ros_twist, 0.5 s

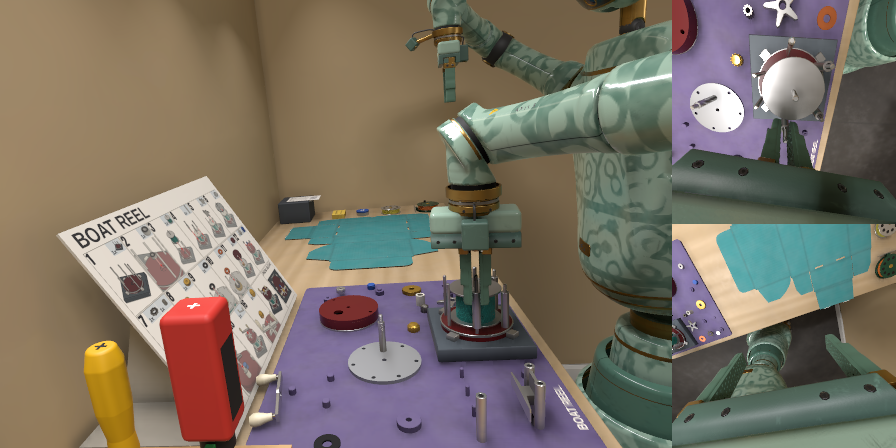R 391 -237 371, 0 0 -100, 0 -100 0, 110. L 391 318 101, -1 0 -100, -100 7 1, 10. Base. Camera 446 907 358, 21 -95 -24, -98 -19 -10

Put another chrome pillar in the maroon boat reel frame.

right_twist: {linear: {x: 0.000, y: 0.000, z: 0.000}, angular: {x: 0.00, y: 0.00, z: 0.00}}
right_gripper: {position: 0.110}
left_twist: {linear: {x: 0.000, y: 0.001, z: -0.016}, angular: {x: -0.01, y: 0.00, z: 0.00}}
left_gripper: {position: 0.025}
cmd_vel: {linear: {x: 0.000, y: 0.000}, angular: {z: 0.000}}
